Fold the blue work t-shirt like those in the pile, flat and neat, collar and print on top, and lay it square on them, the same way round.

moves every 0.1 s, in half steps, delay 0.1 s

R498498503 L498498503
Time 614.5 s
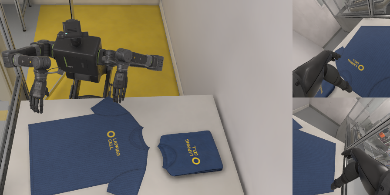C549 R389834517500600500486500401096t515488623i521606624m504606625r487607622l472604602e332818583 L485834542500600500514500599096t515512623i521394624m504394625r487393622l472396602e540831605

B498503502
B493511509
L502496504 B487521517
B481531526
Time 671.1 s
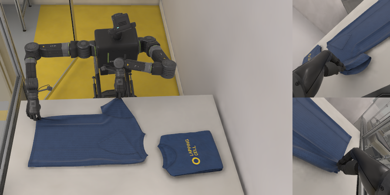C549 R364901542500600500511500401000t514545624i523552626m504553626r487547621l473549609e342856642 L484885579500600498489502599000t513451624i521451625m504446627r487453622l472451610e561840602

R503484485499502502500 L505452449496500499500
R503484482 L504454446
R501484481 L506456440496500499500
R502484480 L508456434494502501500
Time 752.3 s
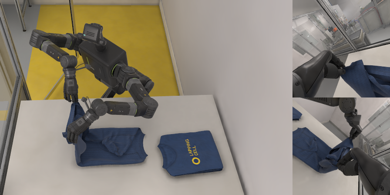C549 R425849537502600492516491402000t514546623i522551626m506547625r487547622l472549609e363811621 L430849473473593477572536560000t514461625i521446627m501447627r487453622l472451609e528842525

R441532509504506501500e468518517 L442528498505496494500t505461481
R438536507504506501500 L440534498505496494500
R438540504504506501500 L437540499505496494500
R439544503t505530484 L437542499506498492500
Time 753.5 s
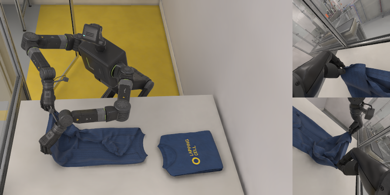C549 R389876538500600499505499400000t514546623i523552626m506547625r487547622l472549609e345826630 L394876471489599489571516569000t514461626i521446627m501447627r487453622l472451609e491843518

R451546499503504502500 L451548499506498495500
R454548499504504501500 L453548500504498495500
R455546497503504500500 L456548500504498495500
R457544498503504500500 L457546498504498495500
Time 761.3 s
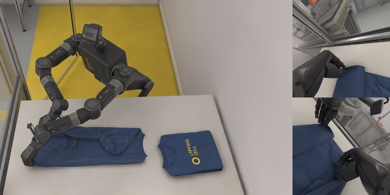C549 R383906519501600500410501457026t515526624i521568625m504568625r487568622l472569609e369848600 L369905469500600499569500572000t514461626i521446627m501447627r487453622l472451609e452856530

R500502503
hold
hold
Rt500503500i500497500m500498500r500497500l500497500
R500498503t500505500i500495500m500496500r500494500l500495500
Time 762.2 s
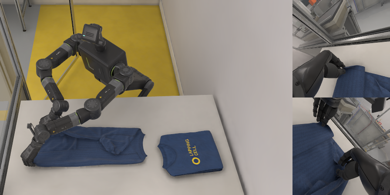C549 R383907519501600500409501459015t515532624i521561625m504562625r487560622l472563609e370851600 L369905469500600499569500573000t514461626i521446627m501447627r487453622l472451609e452856530

Rt500504500i500495500m500495500r500494500l500496500
Rt500504500i500495500m500495500r500494500l500495500
Rt500505500i500494500m500495500r500494500l500495500
Rt500505500i500494500m500495500r500494499l500495500
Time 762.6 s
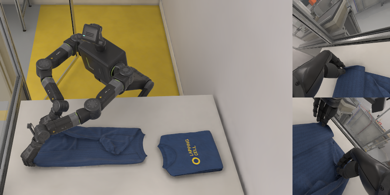C549 R383907519501600500409501459004t515536624i521555626m504556625r487553622l472557609e370851600 L369905469500600499569500573000t514461626i521446627m501447627r487453622l472451609e452856530

Rt500505500i500494499m500495500r500495499l500495500
Rt500506500i500494498m500495500l500495500
Rt500507499m500494499
Rt500509497i499495498m500498498
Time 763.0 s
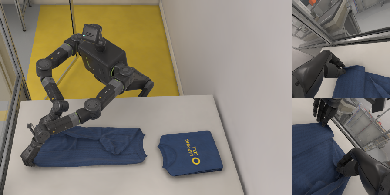C549 R383907519501600500409501459000t515538626i522551626m504552626r487547621l472550609e370851600 L369905469500600499569500573000t514461626i521446627m501447627r487453622l472451609e452856530

Rt502522491i498488495m501495496
Rt504533484i498481492m501492495
Rt505536481i498479490m501490495
hold
hold
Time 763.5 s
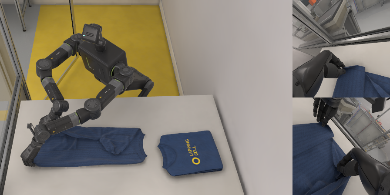C549 R383907519501600500409501459000t515542625i521549625m505552625r487547621l472549609e370851600 L369905469500600499569500573000t514461626i521446627m501447627r487453622l472451609e452856530

Ri498481491
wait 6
R498494503
R494490505499498502500e492512504
R488486506499496502500e487512508
R483486507e485510511
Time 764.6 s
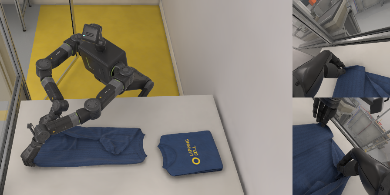C549 R383906519500600500409500459000t515542625i521549625m505552625r487547621l472549609e369851600 L369905469500600499569500573000t514461626i521446627m501447627r487453622l472451609e452856530

R477482508498494499500
R473482510498494499500
R470484511499494502500
R469488512500492500500
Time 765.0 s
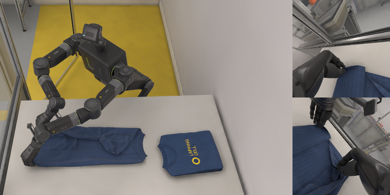C549 R378904520500600500411500455000t515542625i521549625m505552625r487547621l472549609e365852603 L369905469500600499569500573000t514461626i521446627m501447627r487453622l472451609e452856530

R469492512502492497500
R466496513503492492500
R467500511504492491500t505534482
R466502513504492491500
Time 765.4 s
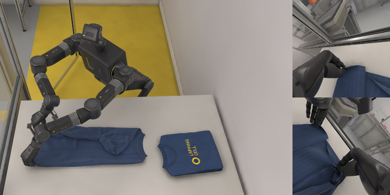C549 R372903522503600501413503450000t515542624i521549625m505552625r487547621l472549609e360851606 L369905469500600499569500573000t514461626i521446627m501447627r487453622l472451609e452856530

R471504513506492492500
R473506513506492492500
R477506511505494494500
R481506509502496494500
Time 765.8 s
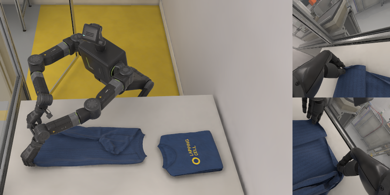C549 R366904524509599505417510446000t514542624i521549625m505552625r487547621l472549609e355852610 L369905469500600499569500573000t514461626i521446627m501447627r487453622l472451609e452856530

R487506508502496497500
R491504506
R495500504501498498500
hold
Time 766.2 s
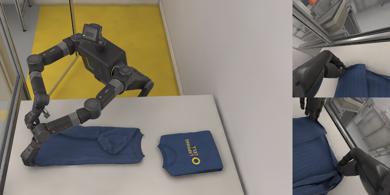C549 R364905525511599507418513444000t514542624i521549625m505552625r487547621l472549609e354854612 L369905469500600499569500573000t514461626i521446627m501447627r487453622l472451609e452856530

hold
R500498503
hold
Rt504530485i498485493m500492496r500502501l500501500
R500496503t502512494i499499499m499502498r500508501l499508501
R499492502499498502500t501491499i500512500m499511499r498521502l499518501
R496490502t500482501i500517501m499514500r500515500l500516500
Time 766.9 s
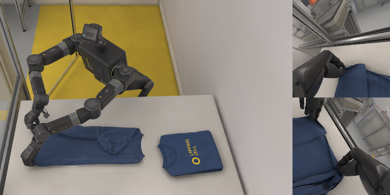C549 R363905525512599507418514444000t515543624i522550626m505554625r487550622l472552609e353854612 L369905469500600499569500573000t514461626i521446627m501447627r487453622l472451609e452856530

R496490502499496502500t502480501i499517500m500513501r501513500l501509499
R499490502t500488501i499510500m500507501r501505499l501506499
R497486500499496502500t500497500i500503499m500502500
R494482501499494502500t500501500
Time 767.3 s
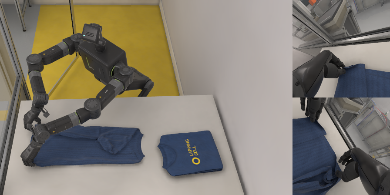C549 R363904525510599507419513442029t515524624i521569626m504569625r487568622l472568609e353853612 L369905469500600499569500573000t514461626i521446627m501447627r487453622l472451609e452856530

R492480501499490502500e496486505
R494480501499490502500
R497480500498486503500
R500484500496478502500
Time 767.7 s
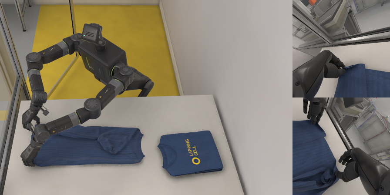C549 R361901525509599507422511438028t515525624i521569625m504569625r487568622l472571609e352851613 L369905469500600499569500573000t514461626i521446627m501447627r487453622l472451609e452856530

R500486500496470502500
R500486500496468502500
R502486501496466502500
R502488501494466501500
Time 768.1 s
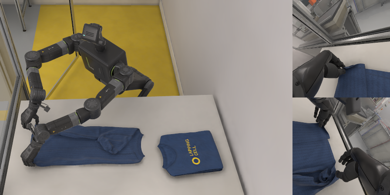C549 R361898524506600506435508425028t515525624i521569625m504569625r487568622l472571609e349850616 L369905469500600499569500573000t514461626i521446627m501447627r487453622l472451609e452856530

R502490501494464501500
R502490501496464502500
R502488501496466502500
R503490500496466502500e489502515
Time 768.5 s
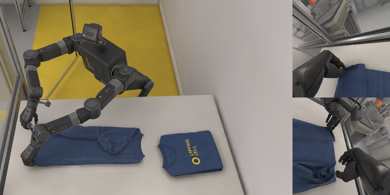C549 R361896524503600504455505411028t515525624i521569625m504569625r487568622l472571609e346851620 L368905469500600499569500573000t514461626i521446627m501447627r487453622l472451609e452856530

R504492501496464502500
R504492501496464502500
R504492501494464501500
R504494501494466501500
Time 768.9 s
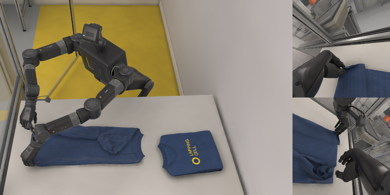C549 R362895523501600502478503402028t515525624i521569625m504569625r487568622l472571609e344852622 L368905469500600499569500573000t514461626i521446627m501447627r487453622l472451609e452856530

R503498502496474502500
R503498502497486500500
hold
hold
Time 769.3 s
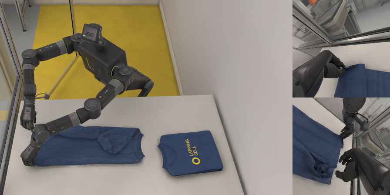C549 R362895523500600500496500400028t515525624i521569625m504569625r487568622l472571609e343854624 L368905469500600499569500573000t514461626i521446627m501447627r487453622l472451609e452856530

hold
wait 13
R503496502t500501500r500499500l500499500
R508498506500502500500r500497500l500497500
R516498509500506500500t500508498i500497499m500498499
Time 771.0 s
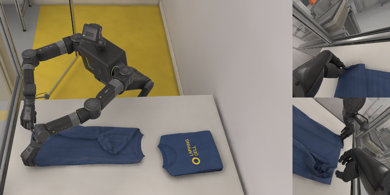C549 R363894523500600499496499400028t515526624i521569625m504569625r487568622l472570609e343854624 L368905469500600499569500573000t514461626i521446627m501447627r487453622l472451609e452856530

R524498515500510500500t500502500i500499500m500498500
R530498519500516500500t500503500m500499500
R537502524500520500500t501510497i499495499m500497499e499488502
R540504527500524500500t500499500i500500501m501500500
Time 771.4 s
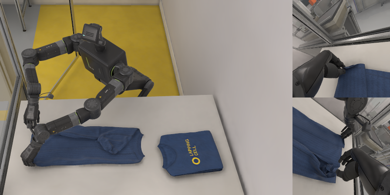C549 R367895526500600500488500401022t515530624i521567625m504567625r487566622l472568609e343854624 L368905469500600499569500573000t514461626i521446627m501447627r487453622l472451609e452856530

R537506524502524501500t500505499i500497500m500498500
R533508519502524501500t499494502i500501501m500500501
R527512514500522500500
R521514512501520498500
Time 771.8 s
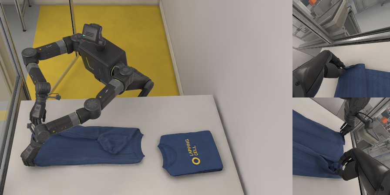C549 R374897530500600500472500404018t515532624i521565625m504565625r487565622l472568609e343852624 L369905469500600499569500573000t514461626i521446627m501447627r487453622l472451609e452856530

R515522511501514498500
R511526508500510500500t500499500
R508530506500508500500
R506526505500506500500
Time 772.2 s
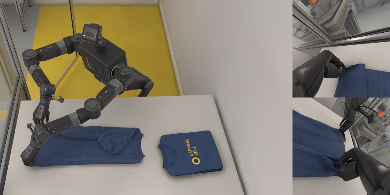C549 R377901532500600500463500407022t515529624i521566626m504566625r487565622l472568609e344853623 L369905469500600499569500573000t514461626i521446627m501447627r487453622l472451609e452856530

R502520504500504500500
R500514503
R500508503500502500500
hold
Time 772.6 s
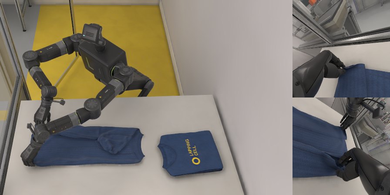C549 R377906532500600500460500408022t515529624i521566626m504566625r487565622l472568609e344856622 L369905469500600499569500573000t514461626i521446627m501447627r487453622l472451609e452856530

hold
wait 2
Rt500504500i500494500m500495500r500495500l500495500
Rt500505500
Ri500493500m500495500r500494500l501495500
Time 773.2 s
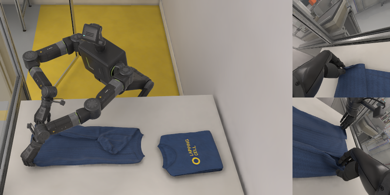C549 R377906532500600500460500409017t515530624i521563626m504563625r487563622l472565609e344856622 L369905469500600499569500573000t514461626i521446627m501447627r487453622l472451609e452856530

Rt500504500i500493500m500495500r500494500l501495500
Rt500504500i500493500m500495500r500494500l500495500
Rt500504500i500493499m500495500r500494500l500495500
Rt500504500i500493499m500494500r500494500l500495500
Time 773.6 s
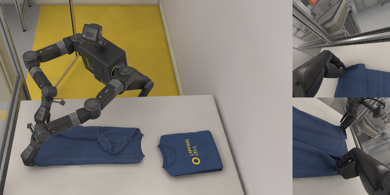C549 R377906532500600500460500409005t515536624i521554626m504557626r487555622l472559609e344856622 L369905469500600499569500573000t514461626i521446627m501447627r487453622l472451609e452856530

Rt500504500i500494499m500494500r500494500l500495500
Rt500505500i500495499m500494500r500494500l500495500
Rt500506500m500494500l500495500
Rt500508500l500496500
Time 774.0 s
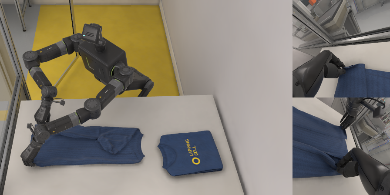C549 R377906532500600500460500409000t514538625i521550626m504549626r487548622l472552609e344856622 L369905469500600499569500573000t514461626i521446627m501447627r487453622l472451609e452856530

Rt501509499
Rt501508497i500498499m500498498
Rt503523492i499490496m501494496
Rt505534485i498484493m501491495
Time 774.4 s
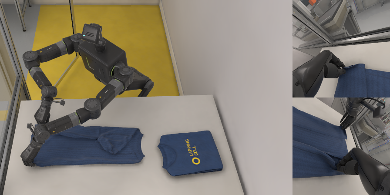C549 R377906532500600500460500409000t514540626i521547625m504548626r487547622l472549609e344856622 L369905469500600499569500573000t514461626i521446627m501447627r487453622l472451609e452856530

Rt506539481i497482491m501490494
hold
hold
Rt506535482
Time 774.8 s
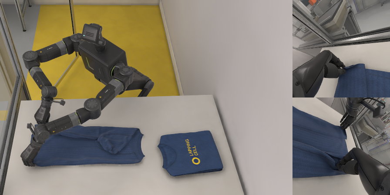C549 R377906532500600500460500409000t514545625i522547625m507550627r487547622l472549609e344856622 L369905469500600499569500573000t514461626i521446627m501447627r487453622l472451609e452856530

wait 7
R500492500
R501486496502498501500
R500478493503496500500
R501474491503494500500e507482490
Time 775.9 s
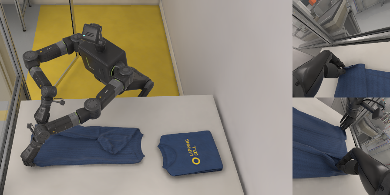C549 R377904531500600501460501408000t514544625i522547625m507550627r487547622l472549609e345856622 L369905469500600499569500573000t514461626i521446627m501447627r487453622l472451609e452856530

R502468487504492498500e510478490
R501466481504492498500
R501468478506492499500
R499478477506490499500t501499500i499503501m497501499r500504500l500504500
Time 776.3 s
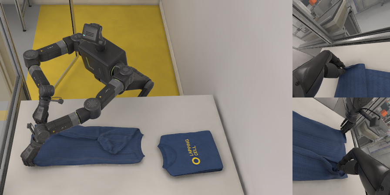C549 R377899528501600504465504406000t514544625i522547625m507550627r487547622l472549609e346852620 L369905469500600499569500573000t514461626i521446627m501447627r487453622l472451609e452856530

R499486474507488497500
R498492472510488497500
R501496468511488498500t502503498i500499499m499499499
R501500468511486498500t502503498
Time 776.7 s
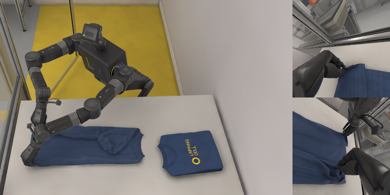C549 R377897522502599510473510404000t513542625i521551626m504551626r487551622l472553609e350851615 L368905469500600499569500573000t514461626i521446627m501447627r487453622l472451609e451856530

R499502470510488497500t502502499
R498506472510490497500t502504499
R499506474507490497500i500498500
R500506480506492499500
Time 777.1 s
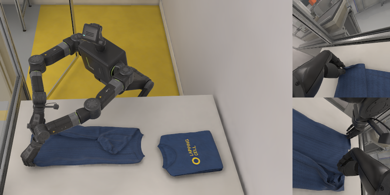C549 R377898516503598518481518404000t513543624i521551625m504551625r487551622l472553609e358851608 L369905469500600499569500573000t514461626i521446627m501447627r487453622l472451609e452856530

R499504484503494500500t501503499i500498500
R500504490503496500500t501502499i500499499
Rt501501499
Ri500501500
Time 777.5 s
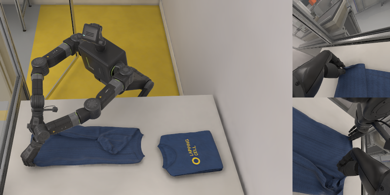C549 R377899513503598521485521403000t513542624i522549625m504551625r487551622l472553609e363852604 L369905469500600499569500573000t514461626i521446627m501447627r487453622l472451609e452856530

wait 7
Rt501503499i501503501
hold
hold
hold
hold
Rt501503499
hold
Ri500501500
R501498506t501502499i501502500r500501500l500501500
R499498512497500500500t501496500i501507501m500505500r500506500l500505500
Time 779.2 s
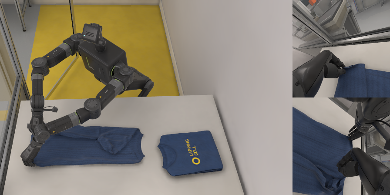C549 R377899513503598521485521403000t513542624i522549625m504550625r487551622l472553609e363852604 L369905469500600499569500573000t514461626i521446627m501447627r487453622l472451609e452856530

R499498519496502502500t501489500i501515501m500508500r500510500l500511500
R498498530494504501500t501486500i501516501m500511500r500513500l500509500
R500498537493506500500i500514500m500511500r501508499l500509500
R497500545492506501500i499507499r500505500
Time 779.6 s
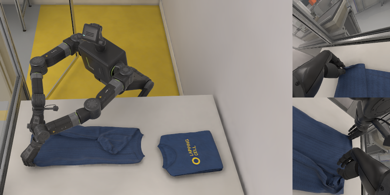C549 R377899516502598518484519403012t514532624i523560626m504558625r487561622l472562609e359852607 L369905469500600499569500573000t514461626i521446627m501447627r487453622l472451609e452856530

R498502548489506502500t501499500i499502499l501504500e454498543
R500502547489508502500
R501502543489508502500r500501500
R500506537489508502500i499500500
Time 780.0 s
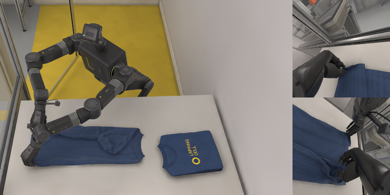C549 R376900524502599511479511403024t514527624i522566625m504566625r487565622l473568609e350852616 L369905469500600499569500573000t514461626i521446627m501447627r487453622l472451609e452856530

R497508532489508502500t501501501i499499500
R498512526492508501500
R500516520494506501500
R501522516494504501500
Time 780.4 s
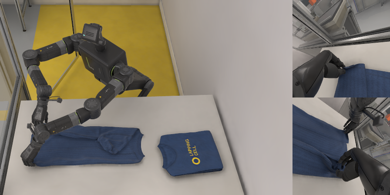C549 R376902530501600503473504404023t515528624i521565625m504566625r487566622l473568609e344854622 L369905469500600499569500573000t514461626i521446627m501447627r487453622l472451609e451856530

R501524513496504502500
R500524510
R500520507497502500500
R499516504
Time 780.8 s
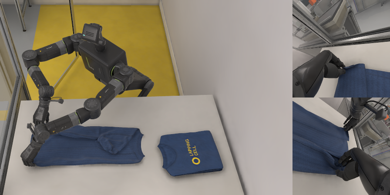C549 R376907532500600501471501404022t515528625i521565625m504566625r487566622l473568609e343857624 L369905469500600499569500573000t514461626i521446627m501447627r487453622l472451609e451856530

R500512503
hold
hold
hold
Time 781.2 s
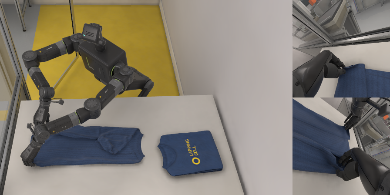C549 R376909533500600500470500405022t515528625i521565625m504566625r487566622l473568609e342859625 L369905469500600499569500573000t514461626i521446627m501447627r487453622l472451609e451856530

hold
Rt500504500i500497500m500497500r500496500l500497500
Rt500506500i500495500m500495500r500494500l500495500
Ri500495500r500494500
Rt500505500i500495500m500495500r500494500l500495500
Rt500505500i500495500m500495500r500494500l500495500
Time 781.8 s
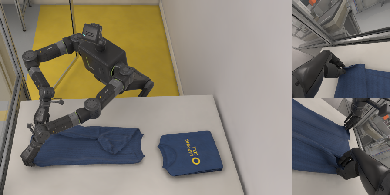C549 R376909532500600500470500405013t515533625i521561625m504562625r487561622l473564609e342859625 L369905469500600499569500573000t514461626i521446627m501447627r487453622l472451609e451856530

Rt500505500i500494500m500495500r500494500l500495500
Rt500506500i500494500m500495500r500494500l500495500
Rt500506500i500494500m500494500r500494500l500495500
Rt500508499i500493499m500494499r500494500l500495500
